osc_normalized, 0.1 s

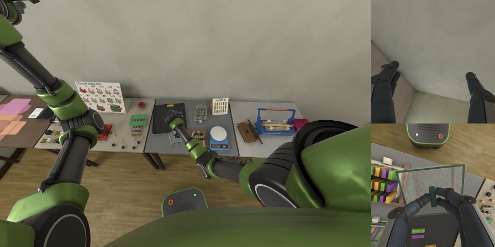R 542 -72 180, -5 16 -99, -8 98 16, 7, tips 0 -12 144, 12 11 146, -12 12 146. L 715 347 965, 94 17 28, 26 16 -95, 126, tips 0 75 145, 12 -74 147, -12 -74 147. Base. Head -14 57. Camera 104 -15 1019, 53 -13 -84, -24 -97 0

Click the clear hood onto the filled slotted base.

[-0.001, -0.071, 0.043, 0.047, 0.006, 0.106, 1.00, 0.000, 0.000, 0.000, 0.000, 0.000, 0.000, 0.000, 0.000, 0.000, 0.000, 0.000, 0.000, 0.000, 0.000, 0.000, -1.00, 0.000, 0.000, 0.000, 0.000, 0.000, 0.000, 0.000, 0.000, 0.000, 0.000, 0.000, 0.000, 0.000, 0.000]
